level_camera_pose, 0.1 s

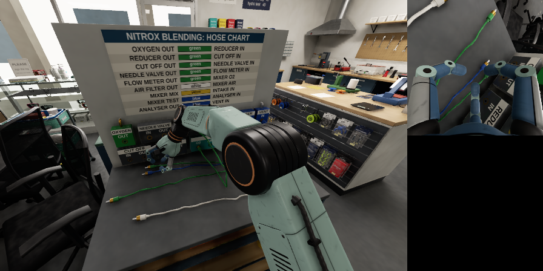R -194 440 475, -52 85 -8, -55 -26 80, 36, tips 0 -26 133, 22 13 133, -22 13 133. Base. Head -17 32. Camera 562, 0 53 85, 100 0 0
R452610369448585492445474580036t500500500i500500500m500500500 B500500500 E500500

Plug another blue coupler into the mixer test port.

R447619378447585493446473580036
